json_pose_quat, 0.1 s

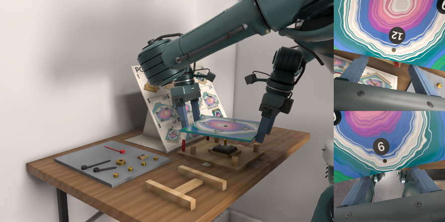R 232 -14 96, 22 5 -97, 25 -97 0, 76. L 445 41 96, -21 -4 -98, -25 97 1, 76. Base. Camera -147 773 354, 67 -71 -23, -72 -69 0
{"right": {"position": [0.232, -0.014, 0.096], "rotation": [0.013, -0.986, -0.123, -0.111], "gripper": 0.076}, "left": {"position": [0.445, 0.041, 0.096], "rotation": [0.110, 0.123, -0.986, 0.007], "gripper": 0.076}, "base": [0.000, 0.000, 0.000]}

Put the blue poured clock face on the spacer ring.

{"right": {"position": [0.233, -0.018, 0.095], "rotation": [0.006, -0.991, -0.056, -0.119]}, "left": {"position": [0.442, 0.008, 0.094], "rotation": [0.118, 0.054, -0.992, 0.002]}}
